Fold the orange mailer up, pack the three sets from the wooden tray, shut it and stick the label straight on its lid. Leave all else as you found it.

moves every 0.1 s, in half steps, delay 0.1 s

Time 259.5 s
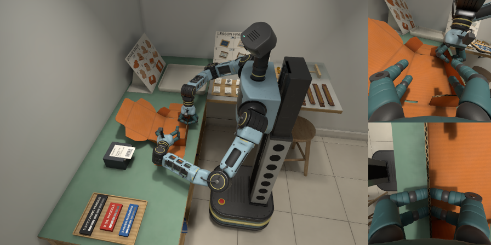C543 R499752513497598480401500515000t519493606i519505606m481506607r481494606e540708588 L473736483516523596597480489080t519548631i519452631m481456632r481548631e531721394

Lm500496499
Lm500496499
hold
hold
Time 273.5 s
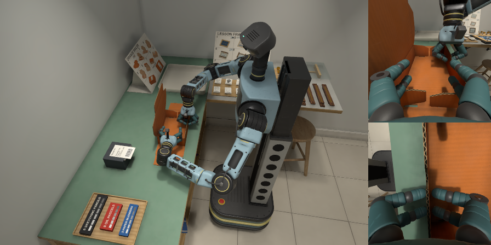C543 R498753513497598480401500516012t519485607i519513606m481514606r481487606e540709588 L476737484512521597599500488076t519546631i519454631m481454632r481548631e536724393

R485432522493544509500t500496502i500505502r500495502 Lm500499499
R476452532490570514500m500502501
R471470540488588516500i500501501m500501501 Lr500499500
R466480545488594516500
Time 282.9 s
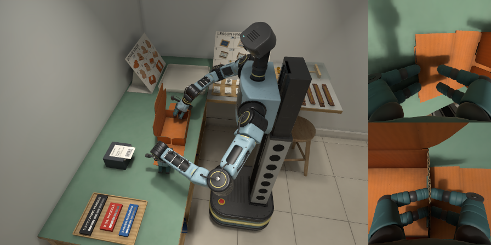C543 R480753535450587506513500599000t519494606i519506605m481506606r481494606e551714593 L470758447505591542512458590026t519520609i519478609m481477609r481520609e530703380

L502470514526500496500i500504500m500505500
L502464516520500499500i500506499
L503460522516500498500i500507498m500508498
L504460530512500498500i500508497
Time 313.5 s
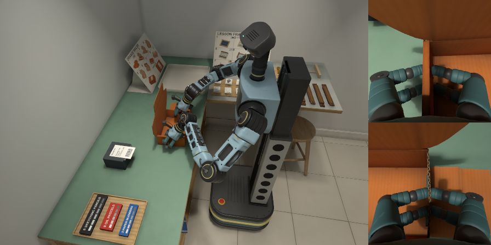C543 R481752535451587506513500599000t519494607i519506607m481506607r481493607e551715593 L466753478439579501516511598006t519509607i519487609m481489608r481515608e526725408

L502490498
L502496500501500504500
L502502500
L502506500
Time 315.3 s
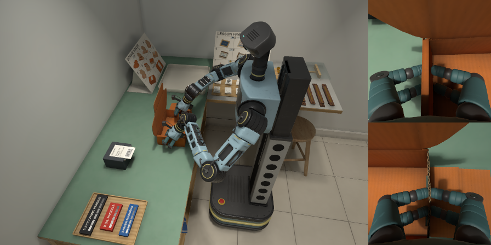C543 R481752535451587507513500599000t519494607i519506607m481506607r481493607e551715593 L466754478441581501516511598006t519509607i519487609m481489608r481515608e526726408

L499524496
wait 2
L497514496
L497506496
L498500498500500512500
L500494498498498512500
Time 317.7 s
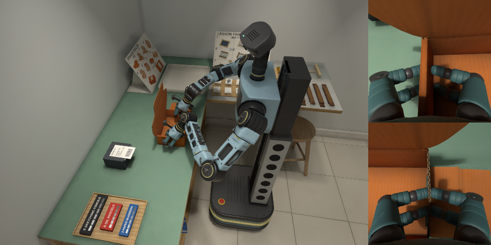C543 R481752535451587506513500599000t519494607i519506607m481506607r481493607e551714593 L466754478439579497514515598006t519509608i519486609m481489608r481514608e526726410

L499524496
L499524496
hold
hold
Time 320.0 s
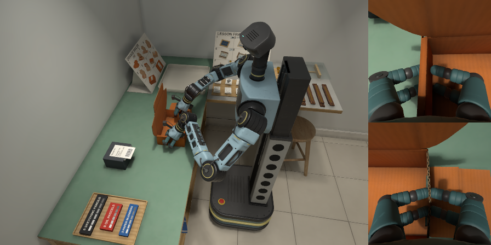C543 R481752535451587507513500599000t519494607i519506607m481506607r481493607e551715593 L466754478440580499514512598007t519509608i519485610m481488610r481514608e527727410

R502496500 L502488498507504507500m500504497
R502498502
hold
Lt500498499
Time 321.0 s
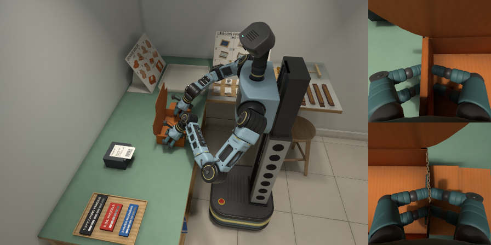C543 R481751535451587507513500599000t519494607i519506607m481506607r481493607e551714593 L466752478438578502514509599007t519509609i519486610m481487610r481514608e527727408

Rt500503498i500495496m500496497r500505496
Rt500499500i500501500m500501500r500499500
Rt500497500i500503500m500503500r500497500
Rt500495500i500505500m500505500r500495500
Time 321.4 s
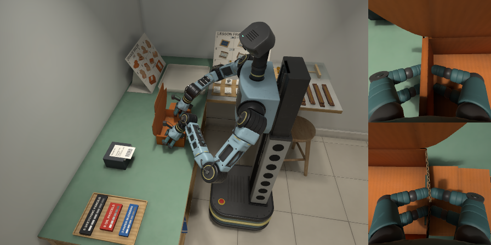C543 R481752535451587507513500599000t519493608i519508607m481507607r481492608e551714593 L466753478438579502514509599007t519509608i519486610m481487610r481514608e528727408

Rt500491501i500508501m500509501r500492501
R502500498i500508501r500493501 L502502500
Rt500496501i500504501m500505501
Rm500502501
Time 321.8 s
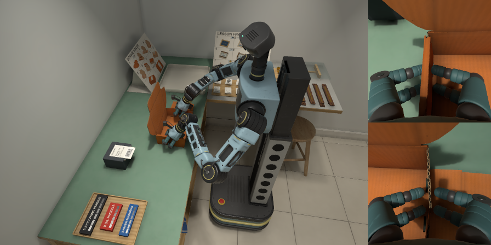C543 R481752535451587507513500599016t519484608i519516608m481515608r481484608e551714593 L466753478438578502515509598006t519509608i519487609m481488609r481514608e528727408

Ri500500501
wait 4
L502504500502502502500
L502510500
L502516500504500501500i500502499
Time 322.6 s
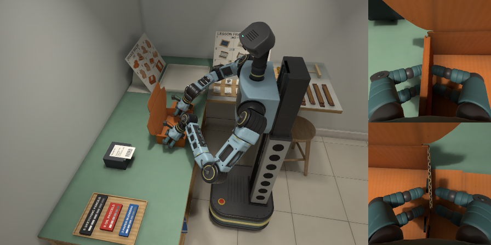C543 R481752535451587506513500599017t519484609i519516609m481517609r481483609e551715593 L466753478438578502515509598006t519509608i519487609m481488609r481514608e528727407

L502518500506500501500
L502518500
L502522500
L502522500
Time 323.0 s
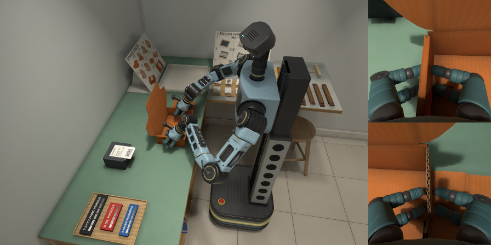C543 R481752535451587506513500599017t519484609i519516609m481516609r481483609e551714593 L466754478439579504515507599006t519509608i519487609m481488609r481514608e528727407

L500522498i500503498
L500522498
hold
Rm500501501 L500522498
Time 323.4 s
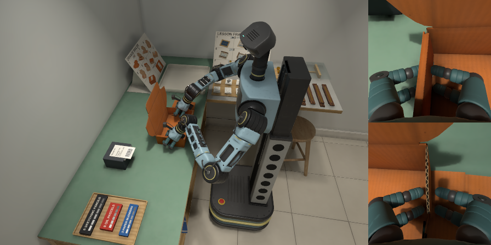C543 R481752535451587506513500599017t519484609i519516609m481516608r481483609e551714593 L467755479439579503514507599006t519508608i519486609m481488609r481514608e529727408

L500522498
L500524498
L500524498
L500526498
hold
Rm500501501
hold
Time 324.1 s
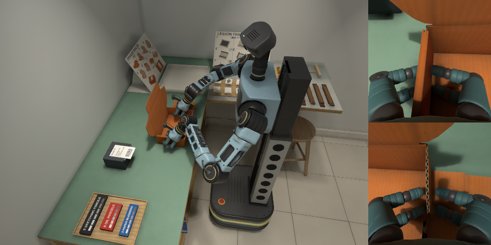C543 R481752535451587506513500599017t519484609i519516609m481516609r481483609e551715593 L467756479440580503514507599006t519508607i519486609m481487609r481513605e529728408

hold
Rm500501501 L497514496i500502499m500502499r500501501
L497506496i500501500m500501500r500500501
L497498496505504507500t500502500i500498500m500498500r500502500
R500502498 L499492496507506507500t500503500i500498500m500498500r500503500
R500510498499504492500m500501502 L501486496509506505500r500501500
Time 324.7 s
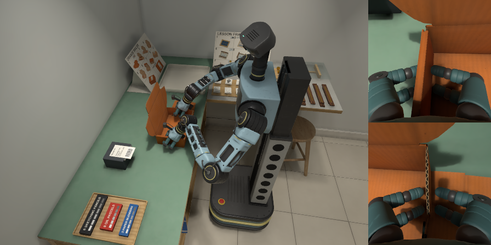C543 R481752535451587506513500599017t519484609i519516609m481516609r481483609e551715593 L467756479439580503515507599008t519509608i519485609m481486609r481513605e529728408

R500518498498506486500m500501501 L503480495509506505500r500498500
R500526498497510480500m500500499 L504476497508506503500i500500499r500497500
R500528500497510478500 L504476497m500502498
R500526500 L504482499506504501500t500499500
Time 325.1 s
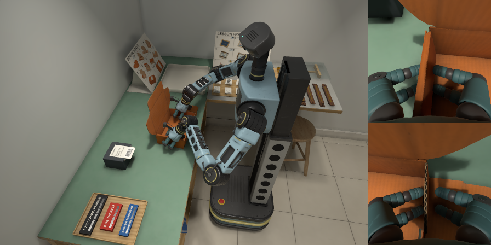C543 R480755535458590507517500599017t519484609i519516609m481517609r481483609e550715592 L467753478438578508518504598012t519512608i519483609m481482610r481513605e530727405

R502520500499504490500r500500501 L502488500504502499500
R502516502 L502494500m500506497r500499500
R502514502m500500501
Rr500500502 Lm500508496r500498499
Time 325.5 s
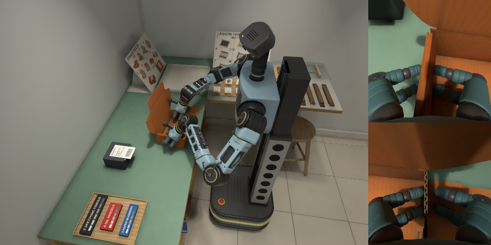C543 R480757535463593507519500598017t519484609i519516609m481516608r481484608e549716590 L467752478439578509518503598013t519512608i519483609m481480611r481512606e530727405

Rm500501502 Lt500498499i500502499m500509496
Lm500510495
Rr500500503
Rm500501503 Lm500511494
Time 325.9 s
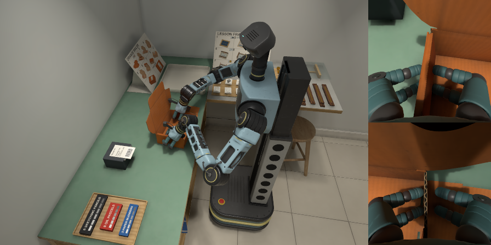C543 R480758535464593507519500598017t519484609i519516609m481516608r481484608e548716589 L467752478439578509518503598012t519511608i519483609m481481610r481511605e530727405

Rr500500504
Lt500499498m500512493
R502502502m500501503
R502492502m500501503r500499504 Lm500513492
R504476501 Lt500498499
R506460499e491486505 Lm500514492r500500499
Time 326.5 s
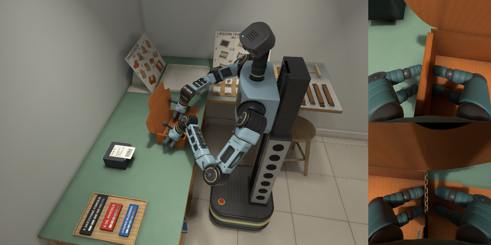C543 R481757535464593507519500598017t519484609i519516609m481516610r481484610e548716589 L467752478438578508518504598012t519511607i519483609m481481610r481511605e529727405

R510448497 Lm500514491
R510442497t500494500i500506500m500505499r500493501
R510442497t500486505i500514505m500515503r500482505 Li500501500
R510442497m500517504r500486503 Lt500501502i500504501m500506496r500499505
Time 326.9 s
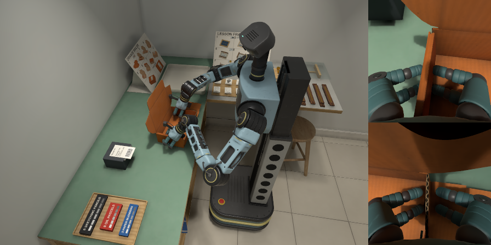C543 R482749535463593507519500598023t519480609i519519609m481519611r481480612e547714590 L467751478439578510519503598010t519511607i519484608m481487609r481511605e530727405

R507444491t500492504m500515504r500492502 Lt500502502m500500499r500504505
R504446483m500506502r500498500 Li500505500m500499500
R496456472500500502500m500501500 L502498500504500499500i500505500m500499500r500503501
R491466461m500499499 L502498500508500499500t500497499i500503498m500506497r500495498
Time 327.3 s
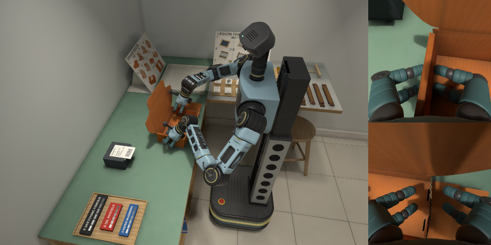C543 R482740533463593507519500598044t519470614i519530614m481531615r481470615e544712590 L467751478439578510519502598009t519513609i519488610m481485609r481514609e530727404

R484478454501500504500 L502500498512500498500t500492494i500510491m500514490r500487491
R481486450501500504500e465494462 L502502498514500498500t500488490i500516485m500520484r500482485
R479490448501500506500 L502506498514498498500t500489490i500516485r500485487
R478492446501500506500 L502508500512500498500t500490493r500486489
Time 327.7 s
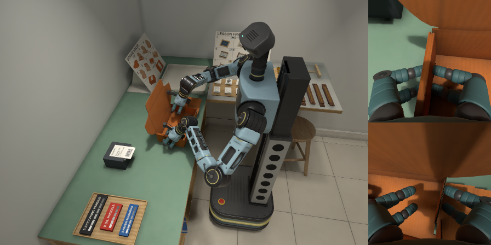C543 R479737526462592508519500598045t519470614i519530614m481530614r481470615e539712584 L467752478439578514519496598003t519510607i519491608m481489608r481509606e531727403

R478492446 L504508501506500499500i500515486
R481492448501498504500 L504510501498502500500
R487494463501498504500 L504508501492502501500
R493496479 L502504502490502503500
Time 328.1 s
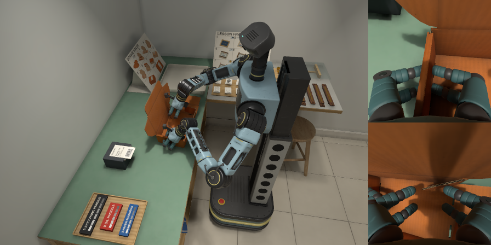C543 R476736518460591508519500598045t519470614i519531614m481530614r481470615e534711577 L467753478440578516518494598003t519509607i519490608m481489608r481509606e532727402

hold
hold
L502498500498500500500
hold
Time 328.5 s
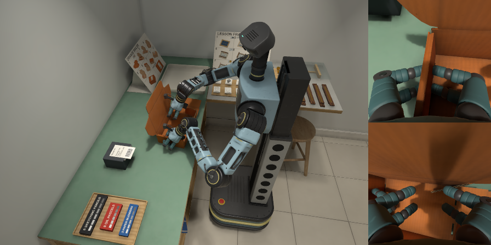C543 R475735516459591508519500598044t519470614i519530614m481530614r481470615e532711575 L467754478439578513519498598003t519509607i519490608m481489608r481508607e532727403

hold
hold
R526494496i500499500m500499500 Lt500492494i500514487m500515486r500488491
R547492489500500498500t500503499i500496499m500496499r500504499 Lt500495496i500510491m500511490r500492494
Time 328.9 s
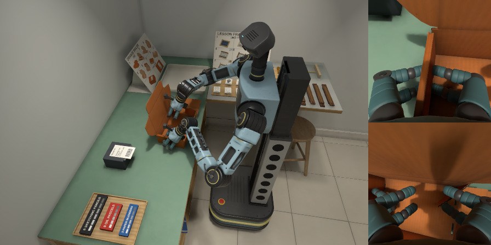C543 R475735516459591508519500598044t519470614i519530614m481530614r481470615e532711575 L467754478439578513518498598003t519509607i519490608m481489608r481508607e532727403

R562500481498502488500i500495499m500495499 Lt500496498i500508494m500509493r500495497
R563512477495502478500t500503499r500504499 Lt500497498i500506495m500507494r500497498
R559528474493502467500t500502499i500497498m500497498r500503498e501516480 Lt500498499i500504496m500505495r500498499
R551542475493502461500 Li500503497m500505496r500499500
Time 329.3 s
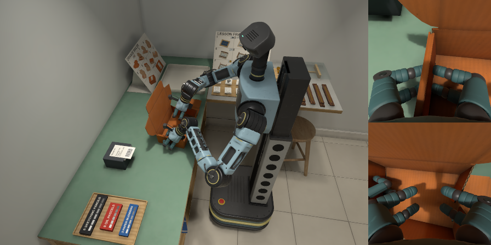C543 R484736513465593507519500598037t519473613i519526613m481526613r481473614e533713574 L467754478439578513518498598004t519510608i519490608m481489608r481509607e532727403

R540554480497504460500t500498500i500503500m500503500r500497500 Lt500499499m500504496r500499500
R528564486501502464500t500498500i500503500m500503500r500497500 Lt500499500i500502498m500504497r500500501
R519570491504502467500
R512570496504500471500 Lm500503497
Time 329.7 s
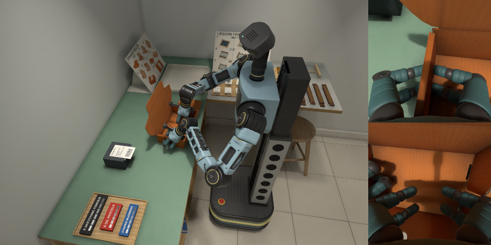C543 R490745510485599506521497598039t519472613i519527612m481527612r481472613e534716570 L467754478439578513518498598006t519511608i519489608m481488608r481510608e532727403

R508558499501500480500i500501500 L502494500e494494497
R504540501498500488500 L502488500i500502498
R504524501497500494500 L502482502t500499499r500501500
R502518502495500497500 L502482502500502500500i500501499r500500499
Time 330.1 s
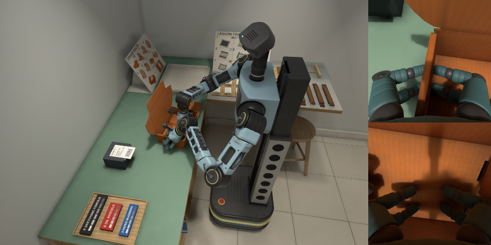C543 R491754509496600506520494598041t519471613i519528612m481527612r481472613e535718567 L467753478439578512518499598006t519511608i519489608m481486609r481510608e531727403

R502516500495500497500 L502486502498506500500m500505497
R502516500494500497500 L500492502494512501500
R502516500 L501496504492516501500
R502516502494502499500 L499498504492516501500m500507495
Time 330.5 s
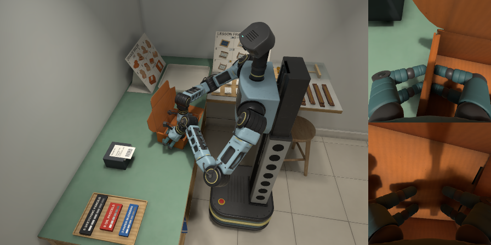C543 R492756509498600503520497598040t519472612i519528612m481528612r481472613e536719568 L467751478438578512521501598007t519512609i519489608m481484610r481510607e530726403

R502516502494502497500 L501500504492518501500t500499499
R502518502 L501500504492516501500
L501498504494514501500
Lt500499500
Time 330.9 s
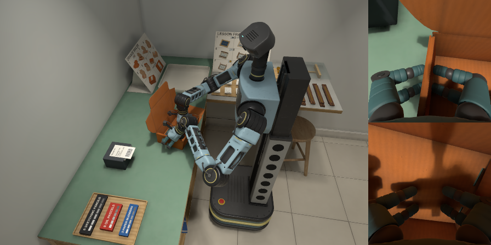C543 R492758509500600500521500598039t519473612i519528612m481528612r481472612e537720568 L466752479439578513530507595008t519512608i519488609m481486609r481511608e529725403

hold
Lr500498499
hold
hold
R502508502
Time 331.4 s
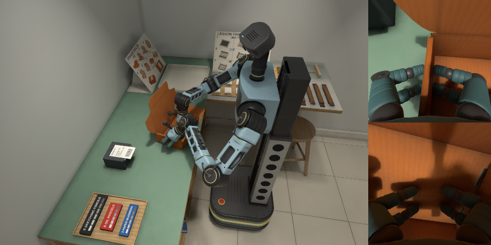C543 R492758509500600500521500598039t519473612i519528612m481528612r481473612e537720569 L466752479439578515532508594007t519511609i519488609m481486609r481511608e529725402

R502512502t500498501
Rt500498502m500501501r500498502
R502514502
Rt500498502i500501501
hold
Rt500497502m500502501r500498502 Lr500498498
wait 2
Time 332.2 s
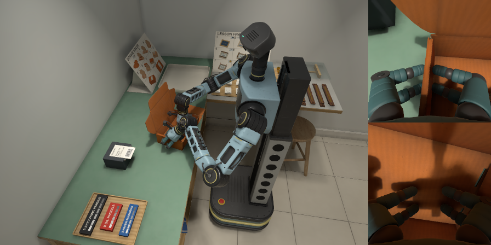C543 R492759509500600500521500598039t519473612i519528612m481527612r481473612e537721569 L466752479439578515532507594008t519511609i519487609m481487609r481511607e529725402

R502514502r500497502 L502492502
Rm500502502 L502488502500500500500
Rt500496502 L502486502502504502500
L501488504502510502500
R502516500i500502502m500503502 L499492504503514504500t500499499i500503498m500503498r500499500
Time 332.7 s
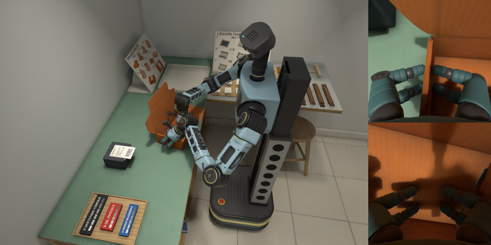C543 R492759509500600500521500598039t519472612i519528612m481527612r481472612e537721569 L466751479439578516533507594007t519511608i519488609m481487609r481510607e529725402

L499494504503516504500
L499498504502512502500m500503499
Rr500497503 L498502502
L498504502
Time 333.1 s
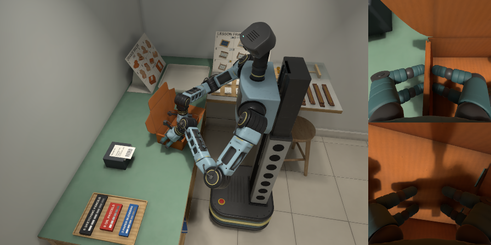C543 R492759509499600500521500598039t519473612i519528612m481527612r481472612e537721568 L466750479439576521540506591007t519510608i519487610m481488608r481511608e529724399

Rt500496502m500504503 L500506502500502500500
Ri500502502r500496503
R502516502
Rt500496502
Rt500495502 L501504504
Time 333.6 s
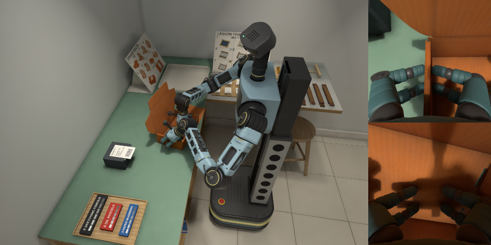C543 R492759509500600500521500598040t519472612i519528612m481528612r481473612e537720568 L466751479439576523541506591007t519510608i519487609m481488608r481511608e530723399

hold
Rr500495503
Ri500503502
L501510504
Rm500505503 L501516504
L501520504
L501522504
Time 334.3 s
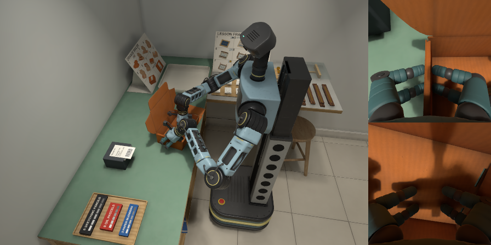C543 R492759509500600500521500598040t519472612i519528612m481528612r481473612e537721568 L466751479439576523541506591006t519510608i519488609m481488608r481511608e530724399

L503522504
Rr500494503 L500524502
L500526502
L500526502
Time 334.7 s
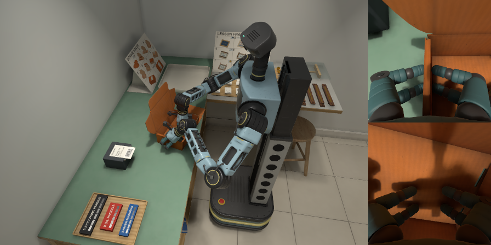C543 R492759509500600500521500598040t519472612i519528612m481527612r481472612e537720568 L466752479440577522541506591007t519510608i519487609m481488608r481511608e530724399

hold
Rm500506503 L498526502
Ri500504502 L498528502
Rt500496502r500494503
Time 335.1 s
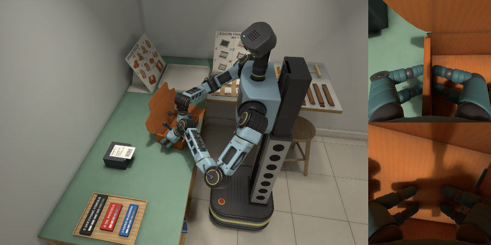C543 R492759509499600500521500598040t519472612i519528612m481527612r481472612e537720568 L466753479442578521541506591007t519510608i519487609m481488608r481510608e530724399

L498528502
hold
Rm500507503 L498502500500500500500
hold
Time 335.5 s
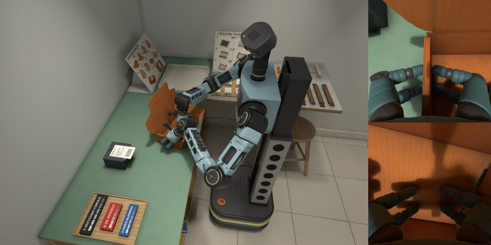C543 R492759509499600500521500598040t519472613i519528612m481527612r481472612e537720568 L466753479442579521541506591007t519510608i519487609m481488608r481510608e529724400

hold
Rr500493503
hold
L498504502
